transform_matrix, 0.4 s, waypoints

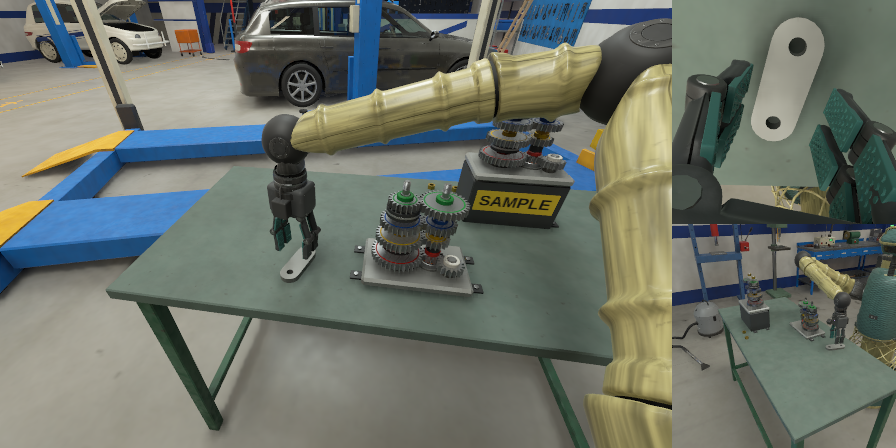R 659 -34 68, 0 0 -100, -58 -81 0, 56. Base. Head -11 35. Camera 136 -18 483, 80 -16 -58, -20 -98 0
matrix: 0.813 -0.582 -0.002 0.659 -0.582 -0.813 0.003 -0.034 -0.003 -0.002 -1.000 0.068; gripper: 0.056
base: 0.000 0.000 0.000
head: -0.198 0.615

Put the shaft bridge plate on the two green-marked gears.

matrix: 0.808 -0.590 -0.002 0.659 -0.590 -0.808 0.004 -0.034 -0.004 -0.002 -1.000 0.018; gripper: 0.063
